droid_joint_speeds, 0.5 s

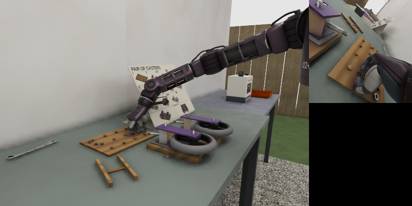R joints 66 44 -91 49 126 -44 -68, 583 -275 6, 0 1 -100, 63 77 1, 12, tips 14 22 90, 15 57 91, 5 36 63, -8 34 56, -18 33 51. Torso joints 703. Base. Camera 463 532 307, 7 -98 -21, -100 -7 1

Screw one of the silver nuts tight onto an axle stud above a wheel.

[0.00, 0.00, 0.00, 0.00, 0.00, 0.00, 0.00, 0.95, 0.002, 0.010, 0.000, 0.001, -0.015, 0.000, 0.000, 0.000, 0.000, 0.000, 0.000, 0.000, 0.000, 0.000, 0.000, 0.000, 0.000, 0.000, 0.000]
